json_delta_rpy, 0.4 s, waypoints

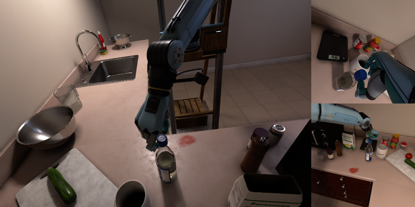R 952 -292 226, 0 0 -100, 87 -49 0, 21, tips 16 21 106, 17 72 107, 6 44 72, -10 40 65, -21 39 58. Camera 1224 -267 582, -78 -6 -62, 3 99 -14

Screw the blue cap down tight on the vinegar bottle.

{"arm": {"position": {"x": -1.6, "y": -0.6, "z": 0.9}, "rotation": {"roll": 0.0, "pitch": 0.1, "yaw": 1.5}, "grip": 0.19, "thumb": {"thumb_x": -0.1, "thumb_y": 0.4, "thumb_z": -0.2}, "index": {"index_x": 0.3, "index_y": -7.0, "index_z": 0.1}, "middle": {"middle_x": 0.0, "middle_y": 0.1, "middle_z": 2.2}, "ring": {"ring_x": 0.0, "ring_y": 0.1, "ring_z": 1.3}, "little": {"little_x": 0.2, "little_y": -0.1, "little_z": 1.8}}}
